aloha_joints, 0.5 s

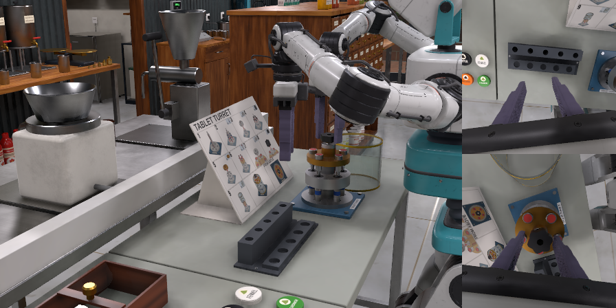R joints 120 14 -103 106 -63 78 21, 360 -6 203, 1 1 -100, -90 43 0, 58. L joints 124 71 -101 117 110 -104 63, 360 325 249, 0 0 -100, 26 -97 0, 54. Torso joints 341. Base. Camera -76 1468 614, 43 -85 -29, -89 -45 -2
[2.167, 1.239, -1.765, 2.048, 1.919, -1.808, 1.093, 0.42, 2.096, 0.252, -1.802, 1.849, -1.103, 1.357, 0.363, 0.46, 0.341, 0.000, 0.000, 0.000]

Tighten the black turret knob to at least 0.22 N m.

[2.167, 1.239, -1.765, 2.048, 1.919, -1.808, 1.093, 0.42, 1.980, 0.266, -1.682, 1.840, -1.187, 1.469, -0.688, 0.46, 0.341, 0.000, 0.000, 0.000]
